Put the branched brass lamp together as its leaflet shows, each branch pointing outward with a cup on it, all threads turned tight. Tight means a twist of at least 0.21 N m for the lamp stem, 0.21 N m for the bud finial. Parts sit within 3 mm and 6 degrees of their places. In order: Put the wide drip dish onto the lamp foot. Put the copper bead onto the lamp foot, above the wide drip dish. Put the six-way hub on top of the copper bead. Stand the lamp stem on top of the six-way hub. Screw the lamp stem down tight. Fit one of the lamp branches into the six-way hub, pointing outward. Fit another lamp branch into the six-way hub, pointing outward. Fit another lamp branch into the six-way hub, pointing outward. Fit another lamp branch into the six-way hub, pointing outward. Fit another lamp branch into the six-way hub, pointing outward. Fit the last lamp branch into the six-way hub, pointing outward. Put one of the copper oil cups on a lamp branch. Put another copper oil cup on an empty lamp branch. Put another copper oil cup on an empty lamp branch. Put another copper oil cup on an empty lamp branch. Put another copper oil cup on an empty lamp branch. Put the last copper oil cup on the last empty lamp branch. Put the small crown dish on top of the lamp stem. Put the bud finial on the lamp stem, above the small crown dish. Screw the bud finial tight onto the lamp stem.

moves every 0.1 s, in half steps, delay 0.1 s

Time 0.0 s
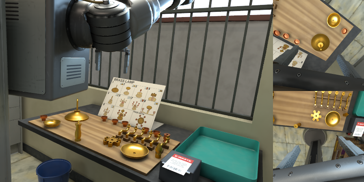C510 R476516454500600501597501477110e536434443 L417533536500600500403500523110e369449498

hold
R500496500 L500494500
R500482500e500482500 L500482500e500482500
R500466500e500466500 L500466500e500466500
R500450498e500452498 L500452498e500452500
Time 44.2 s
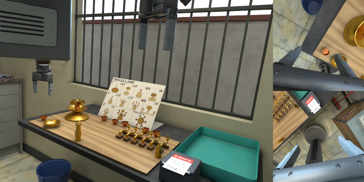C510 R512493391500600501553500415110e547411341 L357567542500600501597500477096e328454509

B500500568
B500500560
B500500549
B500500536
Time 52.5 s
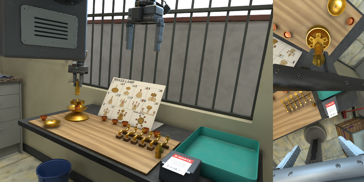C510 R505493416500600501574500433110e552411378 L413553552500600500402500521026e362462528

hold
hold
hold
hold
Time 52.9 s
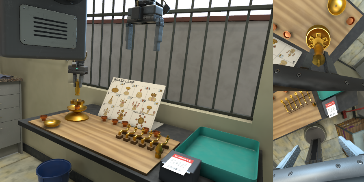C510 R505493416500600501574500433110e552411378 L413553552500600500402500522026e362462528

hold
hold
L500496498
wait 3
L502512500
L502526501
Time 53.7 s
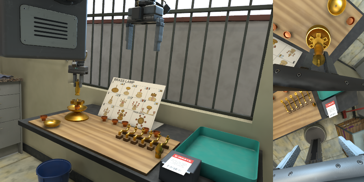C510 R505493416500600501574500433110e552411378 L413553552500600500402500522026e362462528

L502534500
L500532500500500498500
L500524500
L500516500
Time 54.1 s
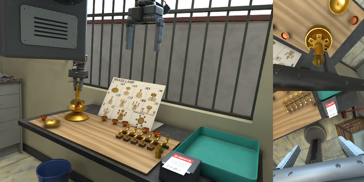C510 R505493416500600501574500433110e552411378 L413560552500600500402500522026e364465528

L500506498
hold
hold
L501502498500546500500
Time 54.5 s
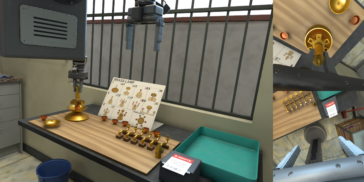C510 R505493416500600501574500433110e552411378 L413561553500600500402500522026e364466528

L501502498500592500500e507486502
L501502498500618500500
L501502498500618500500
L501502498500620500500e509486504
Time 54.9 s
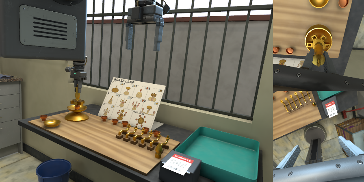C510 R505493416500600501574500433110e552411378 L413561552500600500431500573026e365464528

L500502498500620500500
L500502498500620500500
L500502498500620500500e509480502
L500502498500620500500
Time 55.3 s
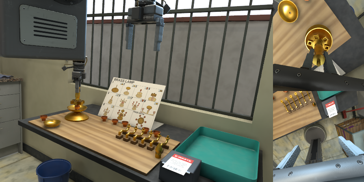C510 R505493416500600501574500433110e552411378 L413562552500600500507500600026e366461528

L500502498500620500500
L500502498500618500500
L500502498500620500500e502496501
L500502498500620500500e498502500
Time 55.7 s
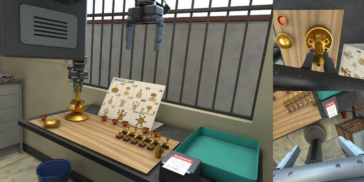C510 R505493416500600501574500433110e553411378 L413562552500600500579500562026e368458529

L498502499500618500500
L498502500500618500500e498502500
L500502500500620500500e499504502
L500502500500620500500
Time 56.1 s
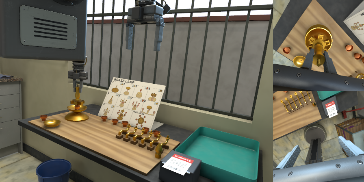C510 R505493416500600501574501433110e552411378 L413562552500600500599500484026e368458529

L500502500500620500500e498506500
L500502500500620500500
L500502500500620500500e496508501
L500502500500618500500
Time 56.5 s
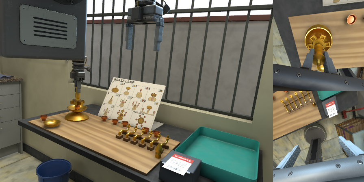C510 R505493416500600501574500433110e552411378 L413562552500600500555500416026e367458529

L500502500500620500500e500502502
L502502500500618500500
L502502500500618500500e502500501
L502502500500618500500e500506500
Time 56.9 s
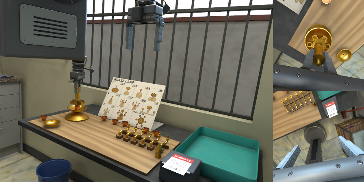C510 R505493416500600501574500433110e553411378 L413562552500600500475500403026e368458529

L502502500500612500500
L502502500500574500500
hold
hold
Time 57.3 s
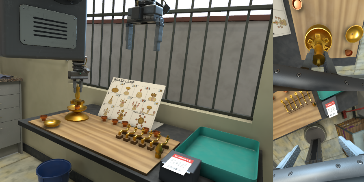C510 R505493416500600501574500433110e552411378 L413562552500600500423500436026e368458529

hold
L501504498500500500514
hold
hold
hold
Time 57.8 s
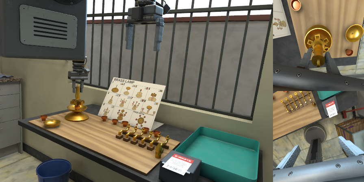C510 R505493416500600501574500433110e552411378 L413562552500600500422500437040e368458529

L500498500500474500500
L500498500500430500500
L498500500500394500500
L498500500500378500500
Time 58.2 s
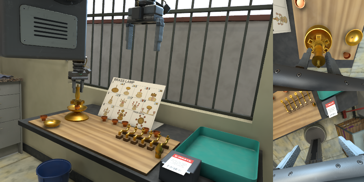C510 R505493416500600501574500433110e552411378 L413562552500600500437500423040e368459529

L500500498500378500500
L502500500502378500500e491510496
L500500500502380500500
L500500498500378500500
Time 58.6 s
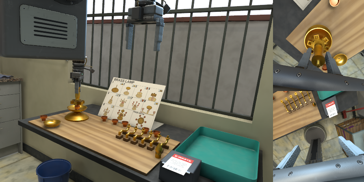C510 R505493416500600501574500433110e553411378 L413562552500600500515500401040e366462528

L500500498500378500500
L500500500500378500500
L500500502500378500500
L500500500500376500500
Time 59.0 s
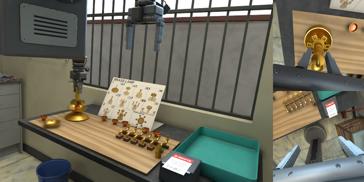C510 R505493416500600501574500433110e553411379 L413562552500600501584500446040e364465528

L500500498500378500500e502510501
L500500500500380500500
L500500500500380500500
L500500500500378500500
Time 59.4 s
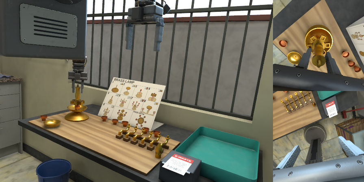C510 R505493416500600501574500433110e553411379 L413562552500600500596500527040e364468528

L500500498500378500500
L500500498500378500500
L500498500500380500500e500506500
L500498500500376500500e505496503
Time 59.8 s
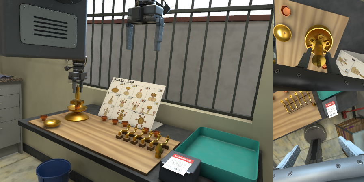C510 R505493416500600501574500433110e553411378 L413562552500600500544500590040e363472527

L500500500500376500500
L502500500500380500500e504500501
L500500498498380500500e502496501
L500498500500378500500
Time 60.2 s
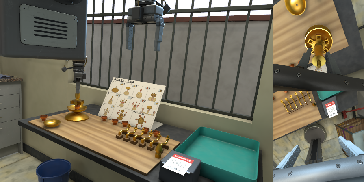C510 R505493416500600501574501433110e553411378 L413562552500600500461500592040e363472527

L500500500500378500500
L500500500500378500500
L500500500500404500500
L500500498500448500500
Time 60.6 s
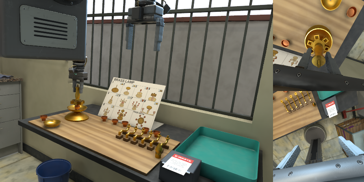C510 R505493416500600501574500433110e552411378 L413562552500600499405500532040e363473527

hold
hold
hold
L500500500500500500460
hold
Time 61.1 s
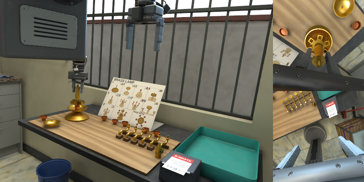C510 R505493416500600501574500433110e552411378 L413562552500600499400500510040e363474527

hold
hold
hold
hold
L500500500500526500500e502492501
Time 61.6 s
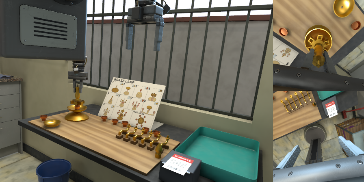C510 R505493416500600501574500433110e552411378 L413562552500600499400500509026e363474526

L500500500500570500500
L500500500500606500500
L500500500500618500500
L500500500500620500500e500482502
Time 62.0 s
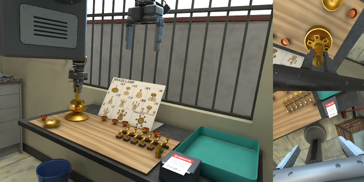C510 R505493416500600501574500433110e553411378 L413562552500600499412500548026e363472527

L502500500500620500500
L502500500500620500500
L501500498500620500500
L501500498500622500500e505484503
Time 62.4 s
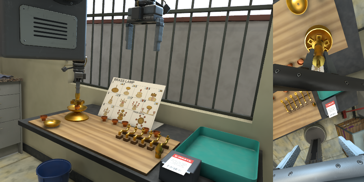C510 R505493416500600501574500433110e552411378 L413562552499600500477500597026e364470527

L501500498500620500500
L501500498500620500500
L501500498498622500500
L501500498498622500500e509480502
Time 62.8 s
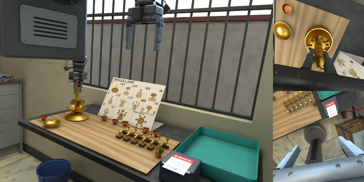C510 R505493416500600501574500433110e552411378 L413562552500600500556500583026e364467528

L501500498500622500500
L501500498500620500500
L501500498500620500500
L501500498500622500500
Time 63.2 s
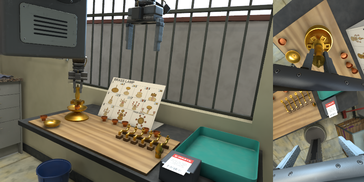C510 R505493416500600501574500433110e553411379 L413562552500600501599500513026e365463528

L500500498500622500500
L500500498500622500500e509480504
L500500498500620500500
L500500498500622500500
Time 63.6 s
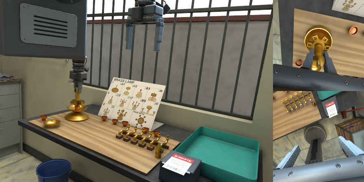C510 R505493416500600501574500433110e553411379 L413562552500600501576500435026e367460528

L500500498500620500500e502494501
L500500498500622500500
L500500498500622500500e500502502
L500500498500620500500
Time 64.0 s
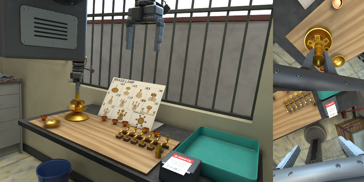C510 R505493416500600501574500433110e552411378 L413562552501600500502500400026e368458529

L500500498500618500500
L500500498500594500500
L500500498500552500500
hold
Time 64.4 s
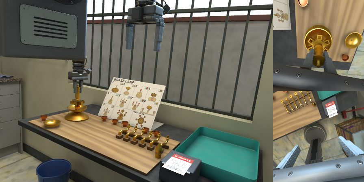C510 R505493416500600501574500433110e553411378 L413563552501600500431500427026e369457529

hold
hold
L500500500500498500514
hold
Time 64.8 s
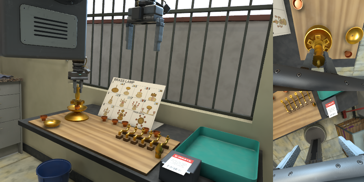C510 R505493416500600501574500433110e552411378 L413563552500600500426500433026e369456529

hold
hold
L500500500500474500500
L500500500500430500500
